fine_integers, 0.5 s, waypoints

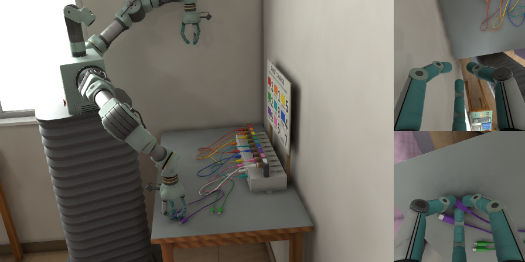R 226 -493 13, 2 1 -100, 91 42 3, 13, tips 0 -15 144, 12 7 145, -13 7 144. L 599 177 527, 0 0 -100, 0 -100 0, 30, tips 0 23 147, 20 -11 147, -20 -11 147. Camera -117 -1737 902, 32 86 -39, 93 -37 -7
22592,-49279,1284,16811,26387,350,1340,0,-1530,14435,1247,704,14461,-1272,691,14448,59880,17667,52725,-31402,-12,30,2961,0,2279,14687,1964,-1131,14674,-1987,-1149,14661

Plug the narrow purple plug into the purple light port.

22964,-49189,3289,16758,26353,514,0,0,-646,14089,101,147,13929,-132,132,13914,60033,17600,52722,-31399,-14,26,3052,0,2302,14654,2015,-1176,14672,-2013,-1177,14673
